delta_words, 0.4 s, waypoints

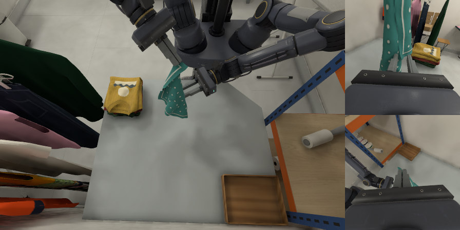R 3 385 350, 60 61 -52, -72 13 -68, 1. L 36 620 394, -90 22 -38, -38 0 92, 25. Base. Camera 817, -2 91 42, 100 2 0

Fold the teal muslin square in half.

R right 0 close 1 L left 12 down 3 near 4 B500500500
